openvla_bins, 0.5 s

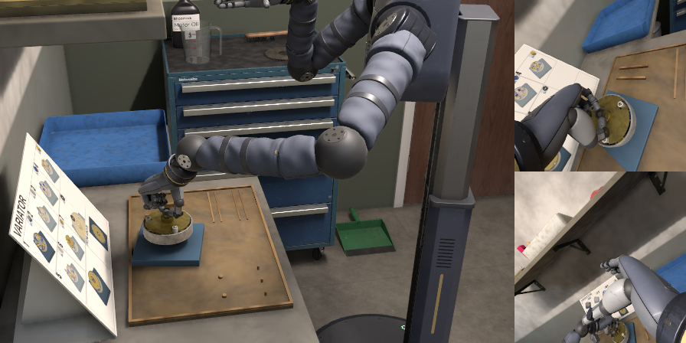R -34 -401 1496, -32 54 -78, -94 -31 17, 96, tips 15 -12 123, 21 106 124, 4 106 125, -13 107 122, -28 104 102. L -205 98 1453, -1 88 48, 81 29 -52, 7, tips 18 -31 106, 18 -61 108, 6 -45 63, -10 -43 56, -22 -42 50. Camera 1769, 0 -88 -47

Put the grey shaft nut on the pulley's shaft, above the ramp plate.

128 128 128 128 128 128 255 128 128 128 128 128 128 128 128 128 128 128 128 128 128 128 130 113 120 128 128 128 36 129 135 131 127 119 131 128 128 128 128 128 128 128 128 128
